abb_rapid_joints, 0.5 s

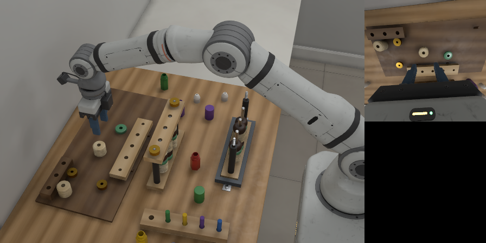R joints 2 52 62 0 66 -2, 749 -21 133, -1 1 -100, 1 -100 -1, 45. Torso joints 509. Base. Camera 274 777 1082, 19 -66 -72, -96 -27 -1
MoveAbsJ [1.9,52.1,62.1,0.3,66.4,-2.4], vmax, fine, tool0;
g_MoveTo 44.7;
Set_torso [508.6];
Set_base [0.0,0.0,0.0];

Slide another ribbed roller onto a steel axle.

MoveAbsJ [1.4,58.6,59.5,0.4,62.2,-2.0], vmax, fine, tool0;
